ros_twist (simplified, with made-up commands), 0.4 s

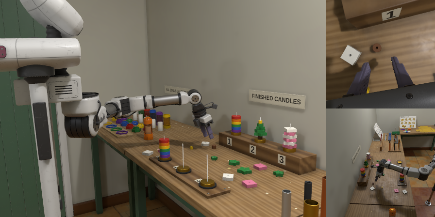R 878 240 78, 36 4 -93, 13 -99 1, 42. Base. Camera 161 -1128 483, 32 93 -17, 94 -33 -3

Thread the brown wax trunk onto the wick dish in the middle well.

twist: {linear: {x: 0.075, y: 0.024, z: -0.030}, angular: {x: 0.00, y: 0.00, z: 0.01}}
gripper: {position: 0.042}
cmd_vel: {linear: {x: 0.000, y: 0.000}, angular: {z: 0.000}}
